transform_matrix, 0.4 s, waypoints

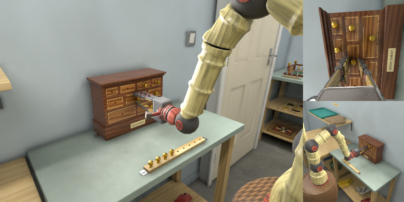R 648 197 159, 96 28 3, 3 1 -100, 29. Base. Camera -142 471 462, 86 -36 -35, -39 -92 0
matrix: 0.284 0.025 0.959 0.648 -0.959 0.010 0.283 0.197 -0.003 -1.000 0.027 0.159; gripper: 0.029
base: 0.000 0.000 0.000

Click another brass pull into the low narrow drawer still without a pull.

matrix: 0.300 -0.392 0.870 0.565 -0.954 -0.102 0.283 0.180 -0.022 -0.914 -0.404 0.147
